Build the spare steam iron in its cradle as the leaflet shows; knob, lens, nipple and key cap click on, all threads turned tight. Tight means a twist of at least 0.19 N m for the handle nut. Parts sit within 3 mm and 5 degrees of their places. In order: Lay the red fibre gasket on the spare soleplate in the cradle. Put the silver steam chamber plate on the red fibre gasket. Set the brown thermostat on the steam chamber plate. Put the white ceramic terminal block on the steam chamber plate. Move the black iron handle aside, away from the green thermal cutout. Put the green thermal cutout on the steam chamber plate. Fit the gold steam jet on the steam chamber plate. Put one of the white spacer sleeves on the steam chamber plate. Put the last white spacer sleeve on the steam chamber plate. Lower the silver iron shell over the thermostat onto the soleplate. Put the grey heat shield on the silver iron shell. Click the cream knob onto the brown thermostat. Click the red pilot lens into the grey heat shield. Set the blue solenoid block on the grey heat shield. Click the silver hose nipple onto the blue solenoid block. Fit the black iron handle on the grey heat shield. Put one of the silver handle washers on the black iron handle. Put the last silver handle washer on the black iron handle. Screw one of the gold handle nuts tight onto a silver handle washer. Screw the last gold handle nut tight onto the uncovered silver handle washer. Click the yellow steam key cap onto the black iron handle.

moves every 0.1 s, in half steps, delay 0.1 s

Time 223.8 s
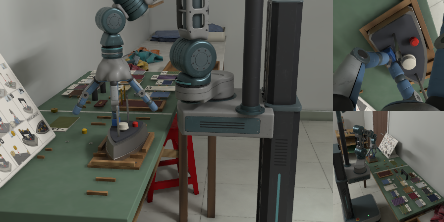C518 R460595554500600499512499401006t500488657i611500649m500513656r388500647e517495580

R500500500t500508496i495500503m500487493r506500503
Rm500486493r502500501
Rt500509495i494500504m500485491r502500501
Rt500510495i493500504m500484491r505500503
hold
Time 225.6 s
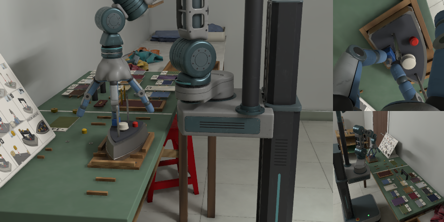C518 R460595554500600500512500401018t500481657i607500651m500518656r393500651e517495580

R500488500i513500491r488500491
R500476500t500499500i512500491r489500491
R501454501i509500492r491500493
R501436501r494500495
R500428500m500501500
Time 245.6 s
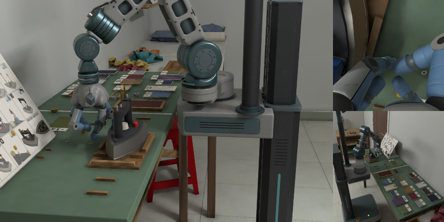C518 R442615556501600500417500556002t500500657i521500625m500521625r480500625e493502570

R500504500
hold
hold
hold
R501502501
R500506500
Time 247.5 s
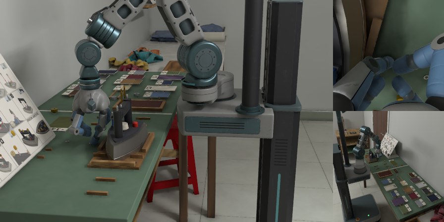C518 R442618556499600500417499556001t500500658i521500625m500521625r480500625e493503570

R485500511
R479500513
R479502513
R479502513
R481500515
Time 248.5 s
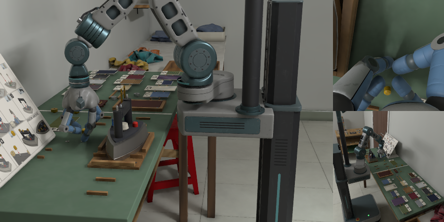C518 R433618562500600500417500556002t500500657i521500625m500521625r480500625e486504573

R499470501
R506450495
R510438493
R510446493
R507462496
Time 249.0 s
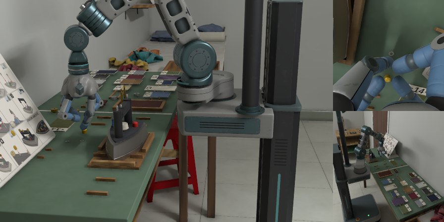C518 R434606561499600500417499556002t500500658i521500625m500521625r480500625e492501574

R503480497
hold
hold
R500498500
R500486500
R500472500
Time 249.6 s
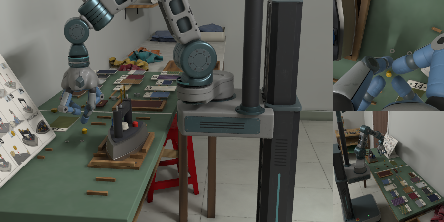C518 R434603561499600500417499556002t500500658i521500625m500521625r480500625e495500574

R500454500
R499440501
R499436501
R500440500
R500454500
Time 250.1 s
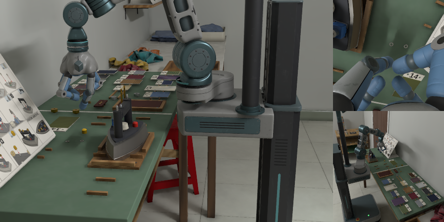C518 R434590561499600500417499556002t500500658i521500625m500521625r480500625e500498576

R500470500
R499486501
hold
R500500500
hold
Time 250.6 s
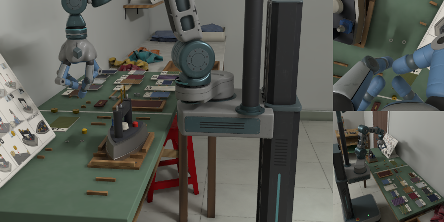C518 R434583561499600500417499556002t500500658i521500625m500521625r480500625e502497577

Rt500492501
Rt500489501
Rt500489500
Rt500469509
Rt500466509
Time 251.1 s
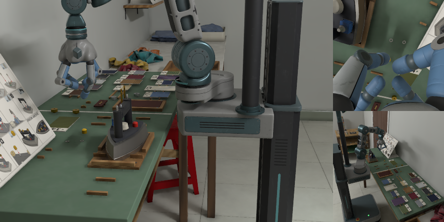C518 R434583561499600500417499556014t500488658i521500625m500521625r480500625e502497577

Rt500466507
Rt500464501
Rt500464497
Rt500466494
Rt500472492
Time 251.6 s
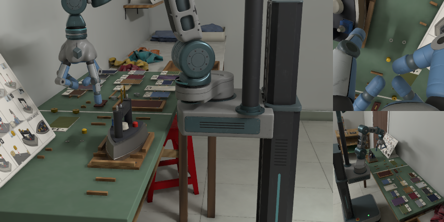C518 R434583561499600500417499556073t500429666i521500625m500521625r480500625e502497577

Rt500475490
Rt500480490
Rt500484491
R499500501500498500500t500483488
R486506505499486499500t500483487
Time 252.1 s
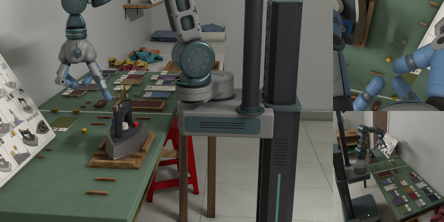C518 R434583561499600500417499556108t500394652i521500625m500521625r480500625e502497577

R468512510499472496500t500483486
R454524515499454496500
R451536514497438494500
R465546512497428494500e442518501
R483556508499424493500
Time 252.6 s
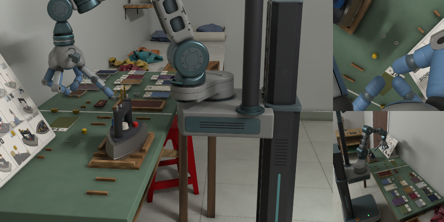C518 R425589564504600500402504519127t500374636i521500625m500521625r480500625e491500578

R507564499499420493500
R524572497502418493500
R531570496503422495500
R534562493503432495500
R524548494502454496500
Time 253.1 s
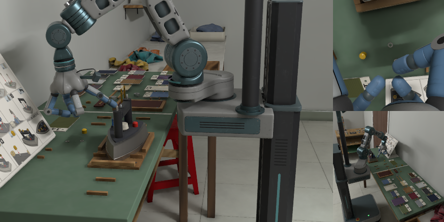C518 R430608563510599506417512445128t500374636i521500625m500521625r480500625e481504575

R514534498501472499500
R507518499
R504506499500496500500
hold
hold
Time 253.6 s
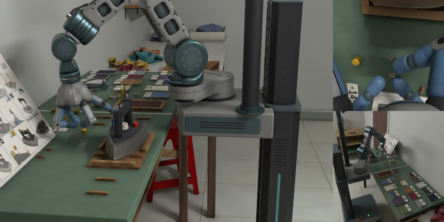C518 R432613563510599508425513435128t500374636i521500625m500521625r480500625e480504574

R499512501
R499526501501502501500
R499538501
R500540500
R500536500
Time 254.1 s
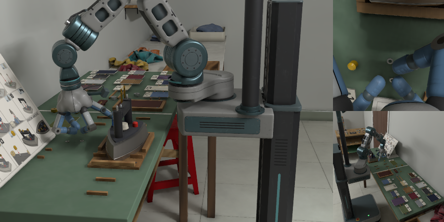C518 R431619563509599509425513435128t500374636i521500625m500521625r480500625e478506573

R500528500
R501520501
R501514501
R500508500
hold
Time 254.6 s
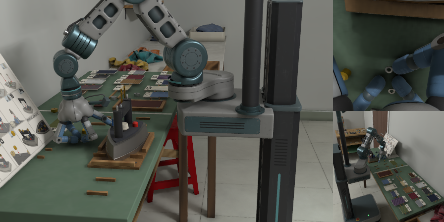C518 R431625563509599508425513435128t500374636i521500625m500521625r480500625e474509572

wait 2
Ri497500501r503500501
hold
Ri497500501r503500501
Ri497500501r503500501
Ri497500501r503500501
Ri497500501r503500501
Ri497500501r503500501
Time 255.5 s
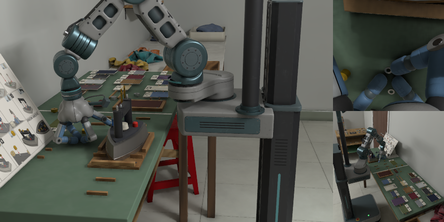C518 R431625563509599508425512435128t500374636i516500626m500521625r484500626e474509572

Ri497500501r503500501
Ri496500501r504500501
hold
Ri496500501r504500501
Ri496500501r504500501
hold
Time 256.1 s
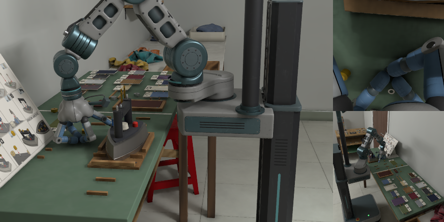C518 R431625563509599508425512435128t500374636i511500628m500521625r489500628e474509572

Ri496500501r504500501
hold
Ri497500500r503500499
Ri497500499
hold
R501506501t500499499
R501500501
R501492501
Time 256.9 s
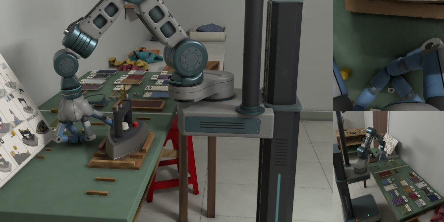C518 R431625563509599508425512435128t500374636i511500630m500521625r490500630e474508572

R501480501i498500499r502500499
R500468500
R501450499500498500500
R503430495500496500500e544478504
R514410482500490500500
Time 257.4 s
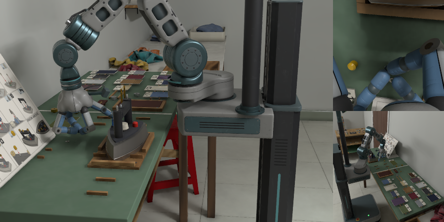C518 R432616563509599508425512435128t500373635i511500631m500521625r490500631e478506573

R527398467500482500500
R541398455500476500500
R554404446501474499500
R566418436501474499500
R573432429500472497500
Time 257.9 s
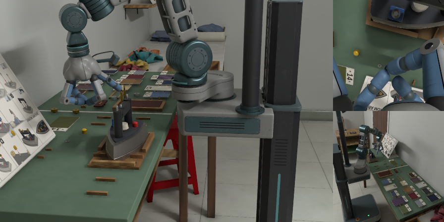C518 R442590552506599510439511422128t500373635i511500631m500521625r490500631e496499574

R577450428500472497500
R579464429500474500500
R570480437500478500500
R556492452500484497500e532500485
R533504471500490497500
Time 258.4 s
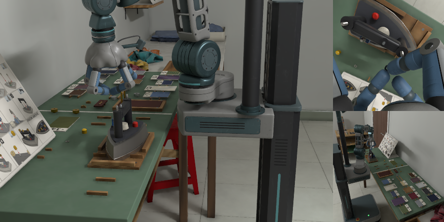C518 R461580535504599511458512410128t500373635i511500631m500521625r490500631e511496572

R516512485
R506510495
hold
hold
hold
R499500501
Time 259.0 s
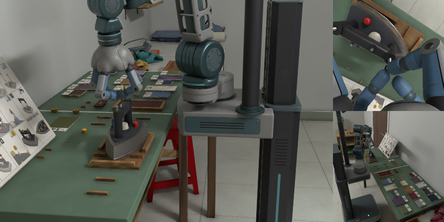C518 R464581532505599511460512409128t500373635i511500631m500521625r490500631e514497570

hold
R499504501
R499510501
R499516501
R499518501
R499516501
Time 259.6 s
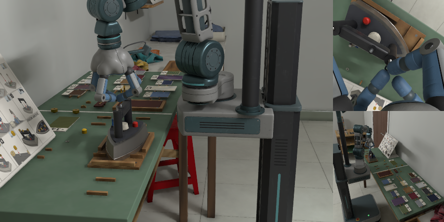C518 R464584532505599511460512409128t500373635i511500631m500521625r490500631e513497569

R501512501
R501510501
R500506500
hold
R499502499
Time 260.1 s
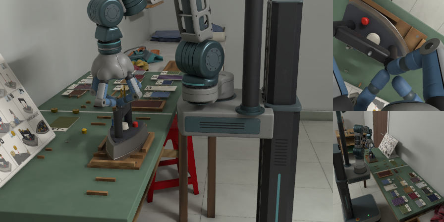C518 R464587532505599511460512409128t500373635i511500631m500521625r490500631e512497569

hold
R499502496
hold
R500502500
R500500503
